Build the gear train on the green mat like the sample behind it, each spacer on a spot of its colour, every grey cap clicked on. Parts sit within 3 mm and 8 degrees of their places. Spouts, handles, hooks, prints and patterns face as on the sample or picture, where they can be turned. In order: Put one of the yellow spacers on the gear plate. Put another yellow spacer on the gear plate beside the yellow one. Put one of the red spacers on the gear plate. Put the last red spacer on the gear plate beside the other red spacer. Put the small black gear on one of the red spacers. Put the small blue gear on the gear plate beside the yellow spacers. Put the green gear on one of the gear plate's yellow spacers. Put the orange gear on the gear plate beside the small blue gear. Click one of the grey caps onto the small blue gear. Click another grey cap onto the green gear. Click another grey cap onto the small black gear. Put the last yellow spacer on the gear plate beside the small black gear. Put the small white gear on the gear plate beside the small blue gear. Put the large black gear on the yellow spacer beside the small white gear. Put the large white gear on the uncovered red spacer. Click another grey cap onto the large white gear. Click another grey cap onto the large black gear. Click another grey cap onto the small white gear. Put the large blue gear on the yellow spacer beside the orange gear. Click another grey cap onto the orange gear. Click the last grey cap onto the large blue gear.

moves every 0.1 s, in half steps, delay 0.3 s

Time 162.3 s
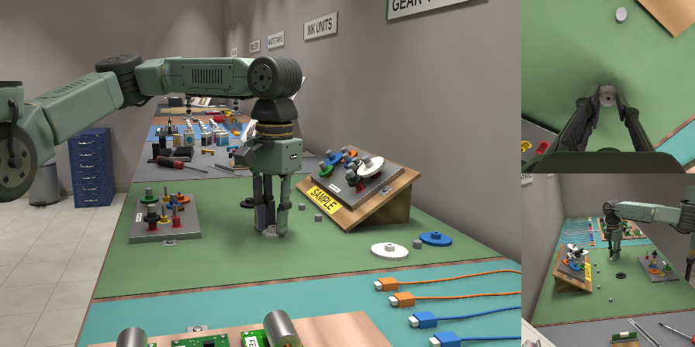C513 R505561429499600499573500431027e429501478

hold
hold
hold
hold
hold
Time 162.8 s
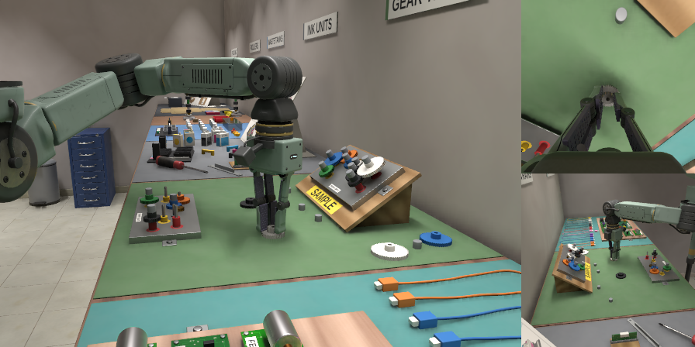C513 R505561429499600499573500431017e429501478

hold
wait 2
R482494507500494500500
R462486513500488500500
R437476522500478500500
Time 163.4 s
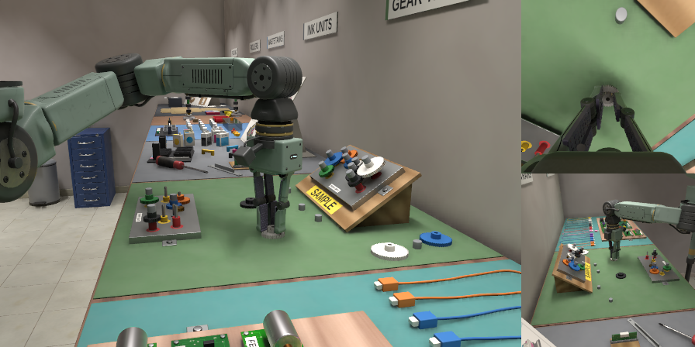C513 R505561429499600499573500431016e429501478

R420470529500470500500
R410466532499464502500
R407466532500464503500e393472498
R407466532500464503500
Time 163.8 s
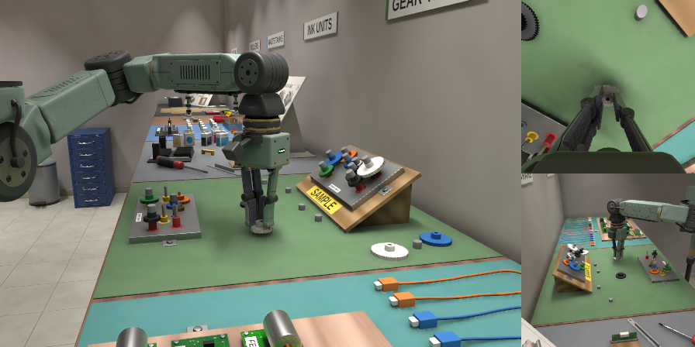C513 R494557433500600500582500443016e416498480

R409466533500464503500
R409466533499464502500
R411470530499464502500
R426486524499472502500
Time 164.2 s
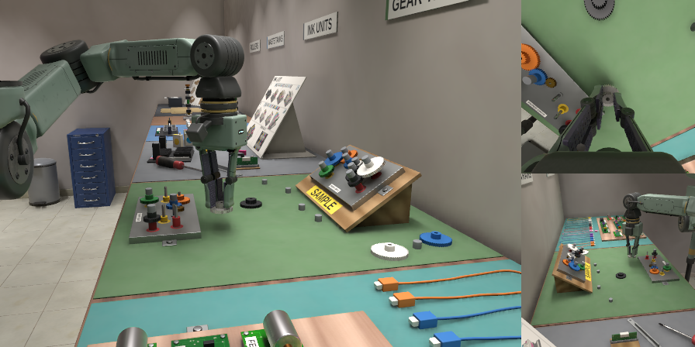C513 R477551439500600500593500463016e393494479

R448504518500484503500
R471514511500492503500
R490514503
R500508500
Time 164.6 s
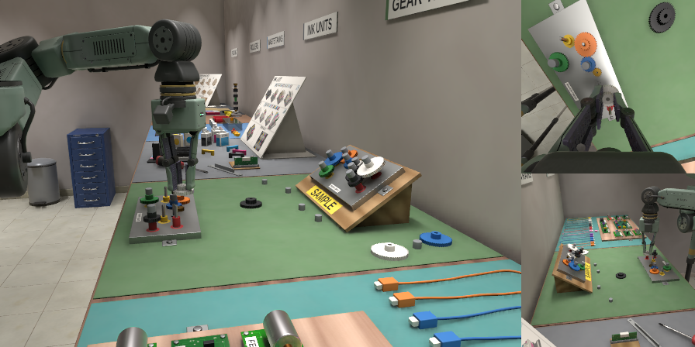C513 R461546445500600499599500484016e375495475

hold
hold
R500500500
hold
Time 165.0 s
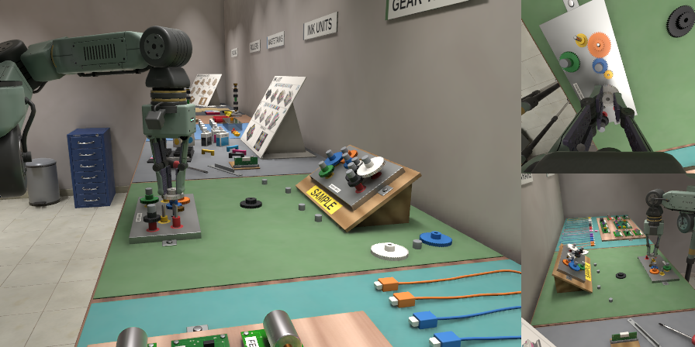C513 R459549446499600499599501486016e374496475

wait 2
R500514500
R502528501
R502534501e498508503
R500532500
R498528499
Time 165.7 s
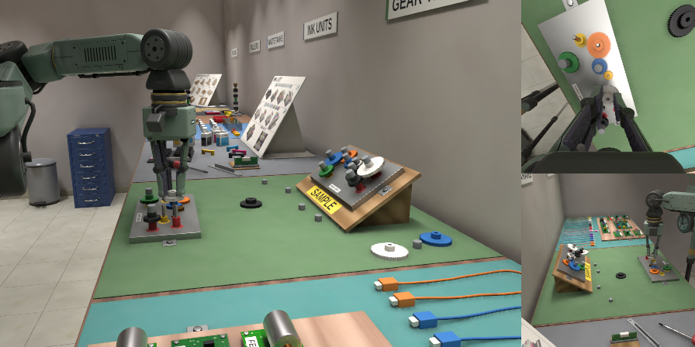C513 R459552446499600499599501486016e374497476

R500524500
R500514500
hold
hold
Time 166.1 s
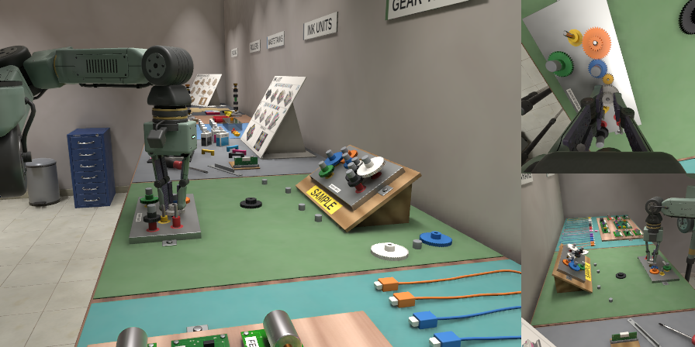C513 R459558446499600499599501486016e374499476

R500502500500500500510
R500502500500500500508
hold
hold
hold
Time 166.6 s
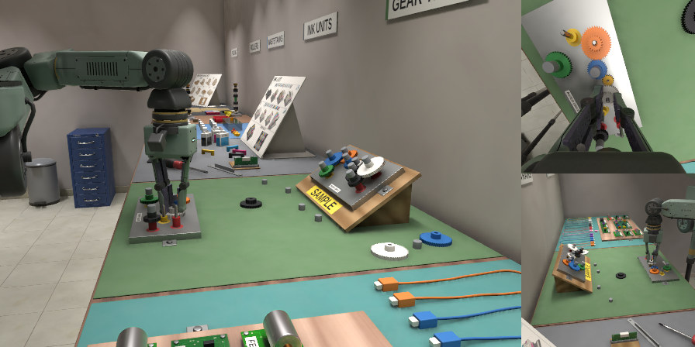C513 R459558446499600500599501486022e374499476

hold
R500478500
R506458505500500500509
R534456524
R564470545
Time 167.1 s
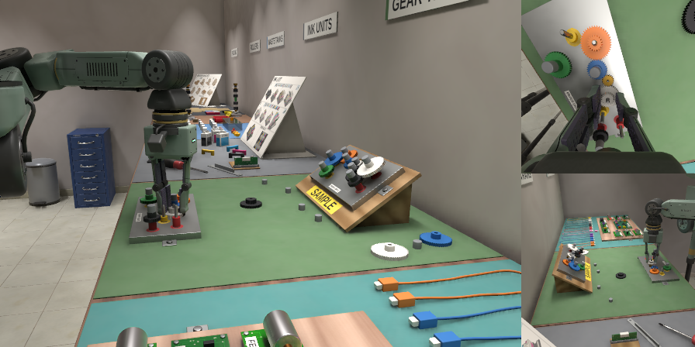C513 R459558446499600499599501486024e374498476

R583486559
R587498564
R588504566
R589506564
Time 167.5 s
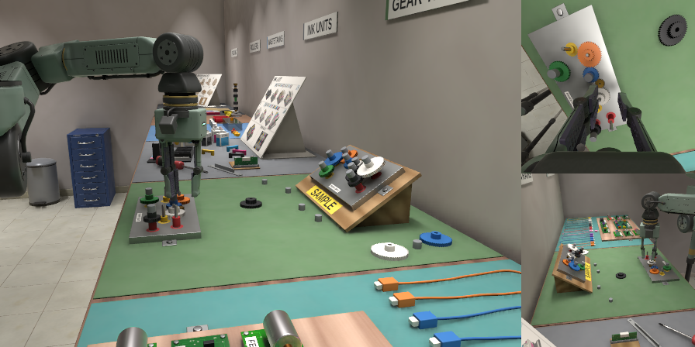C513 R470550454499600499599501486033e384496478

R585512560e572504508
R572516553
R549522538
R522524517
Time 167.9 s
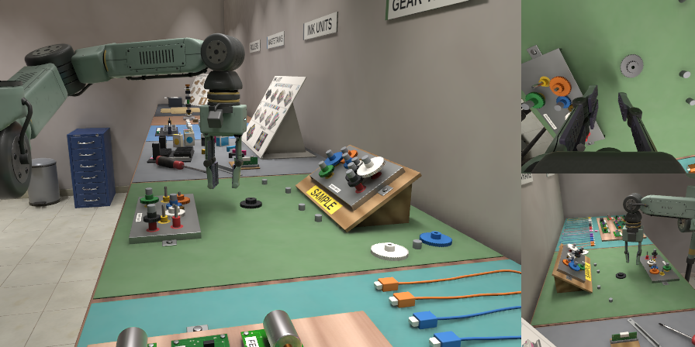C513 R488551467498600499599501486033e400497481

R506516505
hold
hold
hold
